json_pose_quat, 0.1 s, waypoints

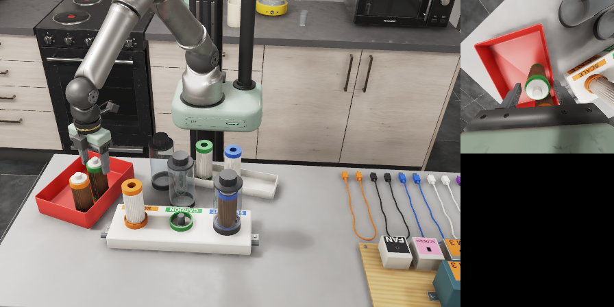R 527 -246 124, 0 0 -100, 48 88 0, 66. Base. Camera 1514 161 911, -81 -3 -59, -5 100 2
{"arm": {"position": [0.527, -0.246, 0.124], "rotation": [0.001, -0.246, -0.969, -0.001], "gripper": 0.066}, "base": [0.000, 0.000, 0.000]}

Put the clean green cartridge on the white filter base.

{"arm": {"position": [0.524, -0.235, 0.174], "rotation": [0.001, -0.267, -0.964, -0.001]}, "base": [0.000, -0.001, 0.000]}
